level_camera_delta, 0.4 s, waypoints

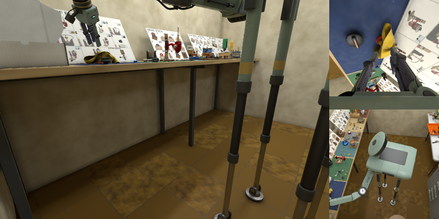R -318 -81 809, -7 78 62, -81 -41 42, 32. Base. Camera 802, -1 30 95, 100 2 0

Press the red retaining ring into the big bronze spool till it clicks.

R474536534504503500500 B500500500
